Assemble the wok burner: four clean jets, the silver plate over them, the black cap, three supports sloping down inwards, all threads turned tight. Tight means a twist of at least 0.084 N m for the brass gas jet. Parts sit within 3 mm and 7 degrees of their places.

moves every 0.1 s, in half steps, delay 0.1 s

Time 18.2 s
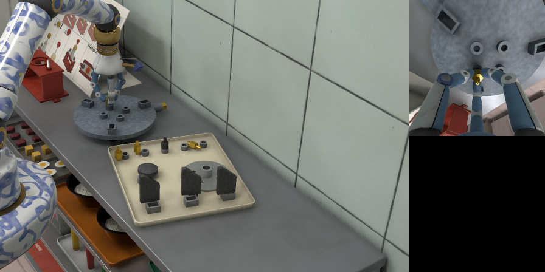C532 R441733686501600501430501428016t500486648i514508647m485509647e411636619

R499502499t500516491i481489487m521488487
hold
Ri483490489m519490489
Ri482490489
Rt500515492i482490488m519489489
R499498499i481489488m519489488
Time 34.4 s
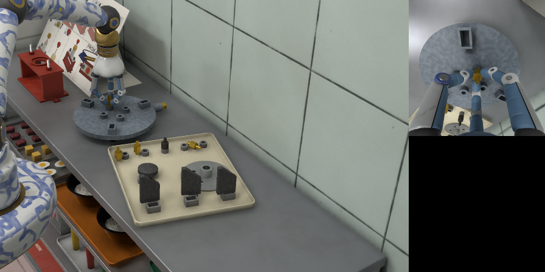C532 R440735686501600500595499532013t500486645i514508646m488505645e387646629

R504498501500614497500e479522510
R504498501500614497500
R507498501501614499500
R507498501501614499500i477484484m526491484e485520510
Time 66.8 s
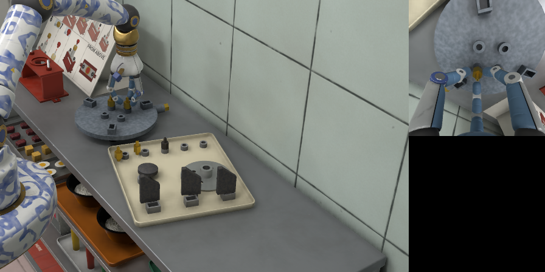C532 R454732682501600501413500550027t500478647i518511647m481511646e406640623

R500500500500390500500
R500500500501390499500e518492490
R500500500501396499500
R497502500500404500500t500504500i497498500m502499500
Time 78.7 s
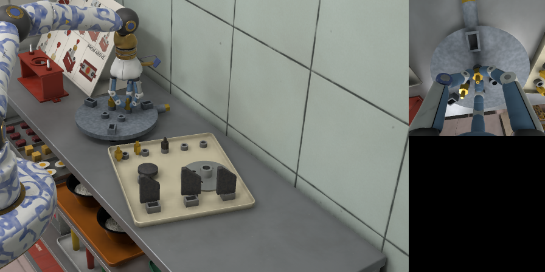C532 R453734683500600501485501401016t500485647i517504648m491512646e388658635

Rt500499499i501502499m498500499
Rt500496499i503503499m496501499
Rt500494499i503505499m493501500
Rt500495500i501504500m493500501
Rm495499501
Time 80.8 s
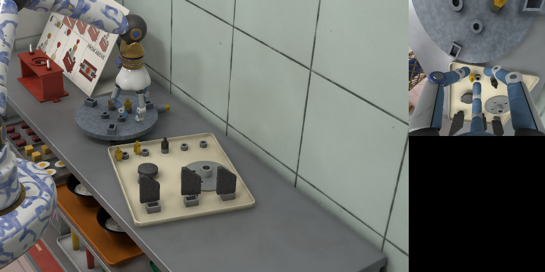C532 R462727650500600501600499510030t500477646i520512647m480512647e394631618

R511522455499396499500
R508522466499404499500
R505520480500424500500
R503516489500448500500
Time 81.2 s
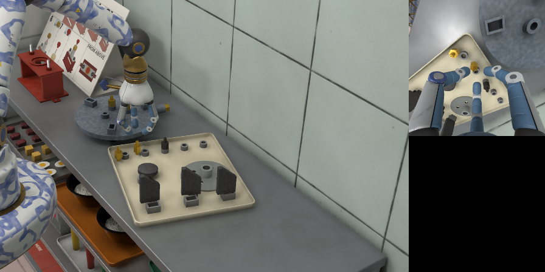C532 R464732639500600501561499579030t500477646i520512647m480512647e403625611

R500510497500472500500
R500504500
R500500500500498500500e494504506
hold
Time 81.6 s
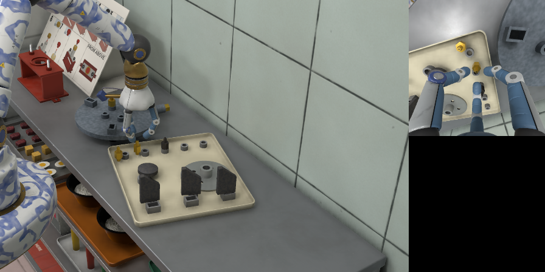C532 R465734638500600501545499589030t500477646i520512647m480512647e404625611

hold
R501502499
R501512499499502499500
R500524500
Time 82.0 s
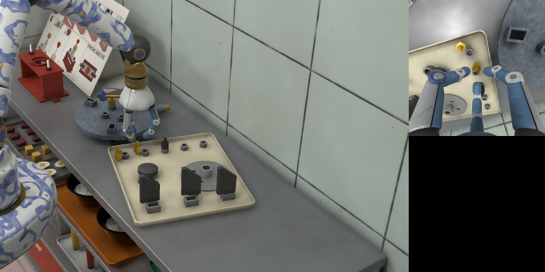C532 R465735638501600501545499589030t500477646i520512647m480512647e403626611

R499532501500502500500
R500534500500502500500t500502500i498499500m503498500
R500528497t500504500i496497500m504497500
R499520499t500504500i496497500m504497500
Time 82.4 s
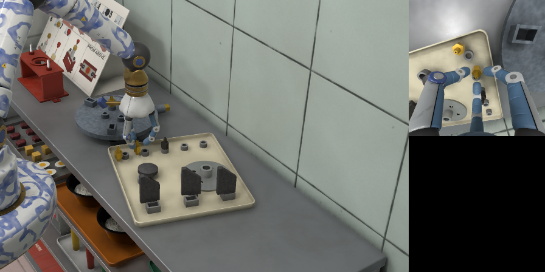C532 R465741638501600500546499589028t500478646i519511647m481511647e405629614

R500510500t500504500i495497500m505497500
Rt500504500i495498500m505497500
Rt500504500i495498500m505497500
Rt500504501i497499500m503499500
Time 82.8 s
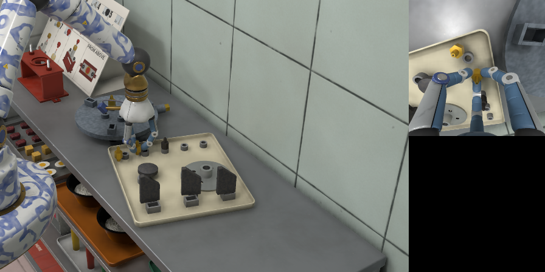C532 R465743639501600500546499589018t500483646i515508647m486508647e406629614

Rt500504498i494496496m507496496
Rt500511494i484491490m517491490
Rt500518488i475486482m525485481
Rt500520488i474486481m526485480
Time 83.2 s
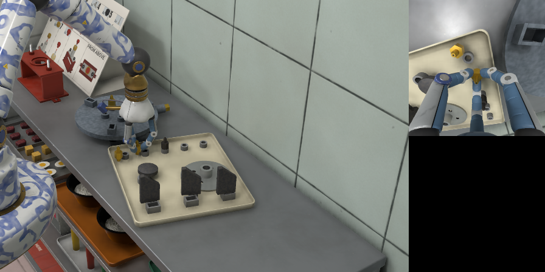C532 R465743639501600501546499589013t500485646i513507646m488507647e406629614

R500496500m525485481
R500484500i475486482
R500472500m525486482
R497464503500492500500
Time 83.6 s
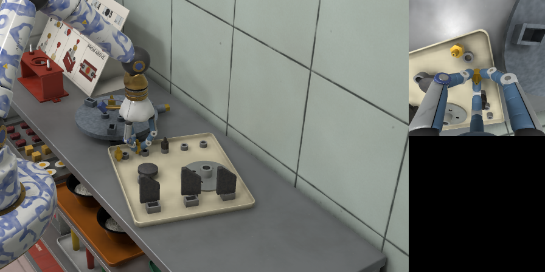C532 R465741638501600501546499589012t500485645i512507646m488507646e405628613

R494460509500480500500
R486460517500458500500
R479462527500436500500
R472466537500416500500e490484485
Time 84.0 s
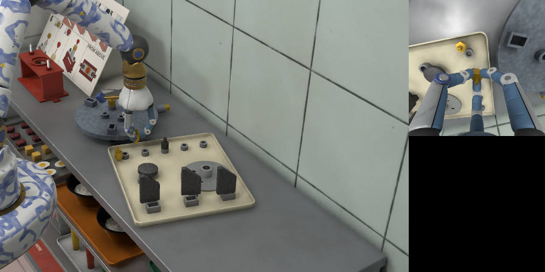C532 R463733641501600501526499597012t500485645i513507646m488507646e403623609

R470466543500404500500
R467468549500398500500
R465472550500398500500
R464476551500398500500
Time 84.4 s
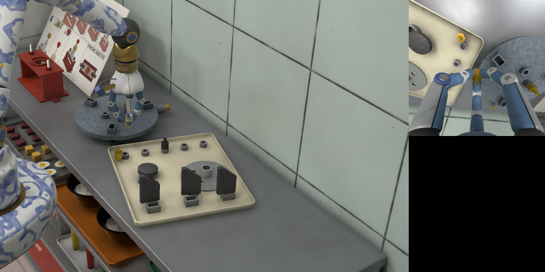C532 R457727649501600501466500594012t500485645i513507646m488507646e402621606

R463478550499398501500e499500499
R463482550499398501500e499502504
R461486554501398501500e503504506
R463492553501400501500e507506507
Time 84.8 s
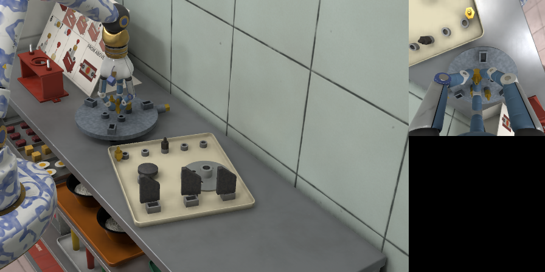C532 R449722660501600500411501545012t500485645i513507646m488507646e402620606

R464498549501398501500e507510510
R468506542501398501500
R475514534501400501500
R483520523501408499500
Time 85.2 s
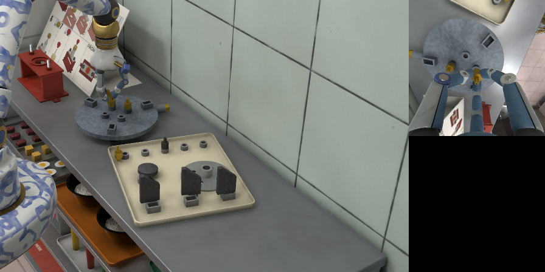C532 R442722670500600500404501473012t500485645i513507646m488507646e404622608

R489522514503420500500
R492518506501442501500
R497512503500466500500e518506498
R499506501500484500500
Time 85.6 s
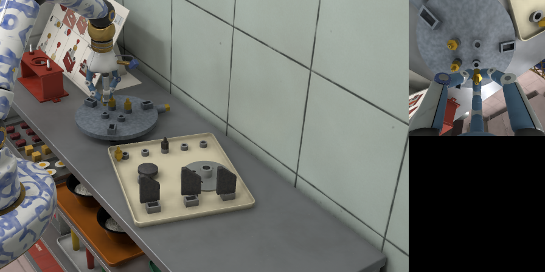C532 R439726674500600500437501423012t500485645i513507646m488507646e409625609

hold
hold
R501508499
R501518499e511506503
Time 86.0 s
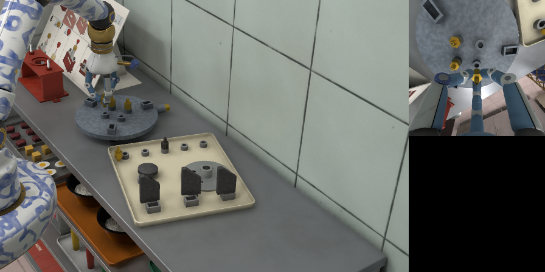C532 R439727674501600501440501420012t500485645i513507646m488507646e409625609

R500522500e516508504
R500520500e514508503
R500518500e511508503
R500516500e511506503
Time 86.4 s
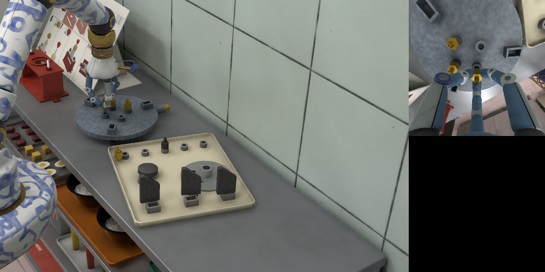C532 R439732674501600500440501420012t500485645i513507646m488507646e412627610

R500512500e511504500
R500508500e510504498
R500504500
hold
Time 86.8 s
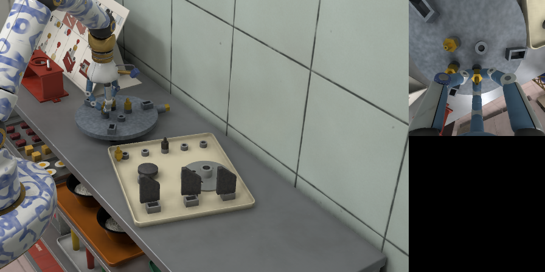C532 R439734674501600501440501420012t500486645i513507646m488507646e414628610

hold
R500504500500528500500
R500504500500558500500
R501504499500582500500
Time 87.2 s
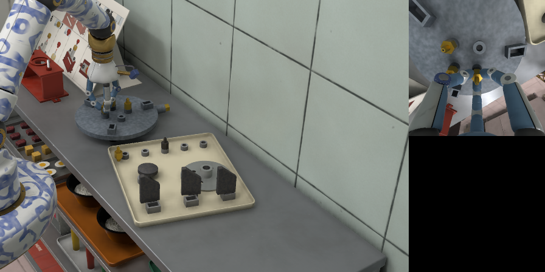C532 R439734674501600501425501434012t500486645i513507646m489507646e413628610

R501504499497598500500
R501504499497608500500
R501504499499610499500
R501504499499610499500e468504516
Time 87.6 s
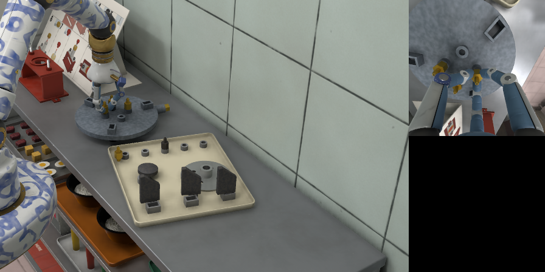C532 R439734674501600501400501502012t500486645i512507646m488507646e408628612

R501504499500610500500
R501504499500610500500
R501504499497608500500
R501504499497608500500
